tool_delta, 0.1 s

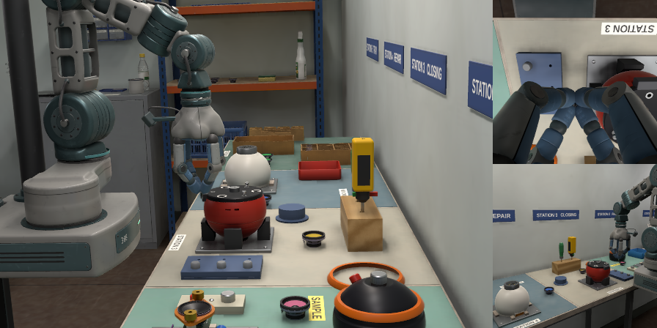R -103 311 1321, 0 100 -1, 76 0 65, 4, tips 0 -11 157, 12 0 157, 0 12 157, -11 0 157. Base. Camera 467, -1 20 98, 100 4 0

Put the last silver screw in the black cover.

R533538483500501500496t500505497i491500495m500491495r509500495 B500500500
